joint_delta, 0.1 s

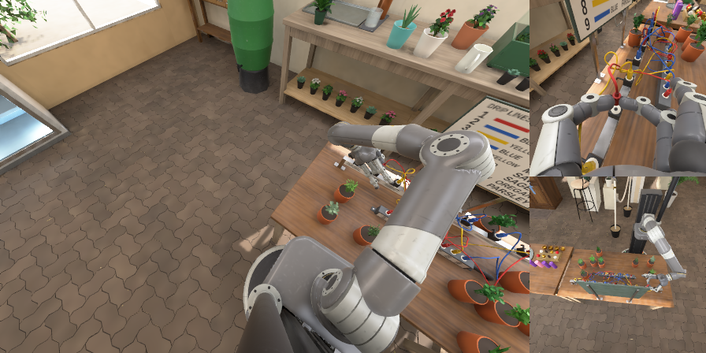R joints 8 65 45 91 125 -122 98, 676 1 162, 25 -84 -48, -96 -29 1, 6, tips 0 -17 159, 30 95 176, 0 12 160, -30 103 174. Torso joints 746. Base. Head 35 61. Camera -6 195 858, 40 28 -87, 57 -82 0

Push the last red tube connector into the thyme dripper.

R501510499500489506502494t500516490i500501500m500476484r500505496 B500500500
